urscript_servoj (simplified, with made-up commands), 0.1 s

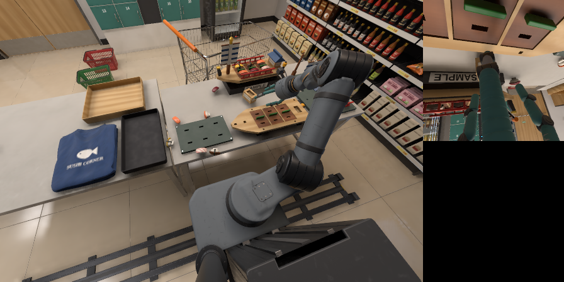R joints 80 -41 39 97 48 43 28, 566 -348 110, 58 19 -79, -70 61 -37, 89. Torso joints 723. Base. Camera 5 148 726, 50 -16 -85, -30 -95 0
servoj([1.4015, -0.7225, 0.6754, 1.6959, 0.8368, 0.7436, 0.4957])
rq_move(78)
set_torso([0.723])
set_base([0.000, 0.000, 0.0000])

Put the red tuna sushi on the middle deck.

servoj([1.3593, -0.7247, 0.6937, 1.7077, 0.9424, 0.7465, 0.5778])
set_base([0.000, 0.000, 0.0002])
